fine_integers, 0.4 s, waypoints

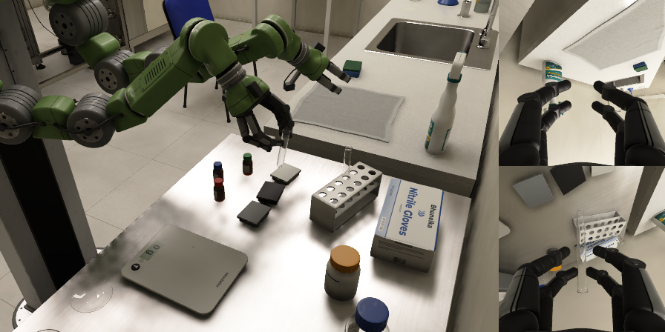R 726 106 213, 61 11 -78, 24 92 31, 33, tips 18 -25 147, 18 25 147, -18 13 145, -18 -13 145. L 743 426 224, 43 68 -59, -80 60 11, 33, tips 18 25 146, 18 -24 146, -18 -25 146, -18 25 146. Camera 1051 -605 695, -40 71 -58, 88 48 -2
72597,10577,21344,4350,24576,3008,3319,1842,-2465,14655,1842,2454,14673,-1842,1320,14535,-1842,-1344,14513,74270,42582,22432,-9643,20645,6210,3290,1843,2465,14644,1842,-2425,14634,-1842,-2461,14606,-1842,2464,14643

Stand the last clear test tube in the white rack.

79843,12536,21363,-1005,22295,1572,3323,1842,-2472,14654,1842,2461,14667,-1942,-180,13925,-1892,141,13836,74269,42598,22423,-9643,20646,6215,3295,1842,2472,14643,1842,-2432,14629,-1842,-2464,14603,-1842,2480,14647
